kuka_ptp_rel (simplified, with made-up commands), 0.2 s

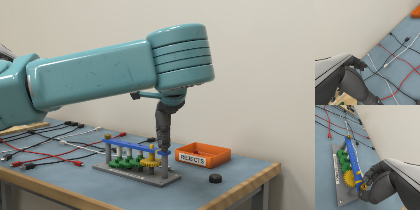R joints 128 62 -119 110 96 -44 6, 532 -244 98, 0 -1 -100, 76 65 -1, 23, tips 15 28 124, 24 65 125, 6 66 125. L joints 78 63 -32 129 72 -105 51, 459 292 206, 0 0 -100, -100 0 0, 96, tips 15 12 123, 21 -106 124, 4 -106 125. Torso joints 227. Base. Camera -269 -860 375, 77 61 -17, 62 -78 -1

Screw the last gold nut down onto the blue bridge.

R: PTP_REL {A1 -11.32, A2 -1.00, A3 13.70, A4 -8.81, A5 13.82, A6 -9.28, A7 -29.32}
L: PTP_REL {A1 0.33, A2 0.11, A3 -0.15, A4 -0.04, A5 0.20, A6 0.03, A7 0.02}
SET_torso({t1 -0.9})
